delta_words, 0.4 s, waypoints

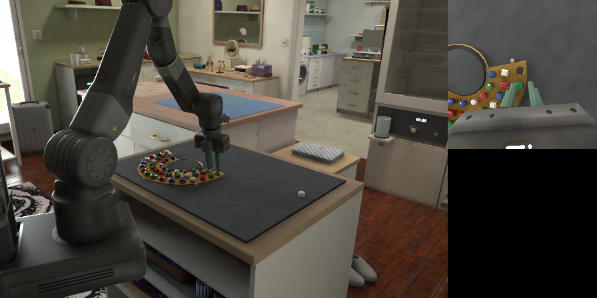R -25 479 1181, 8 99 15, 88 0 -47, 24. Base. Camera 533, 1 33 94, 100 -2 0

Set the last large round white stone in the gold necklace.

R right 144 up 13 near 65 tipnear 4 cw 5 tipleft 3 open 9 B500500500
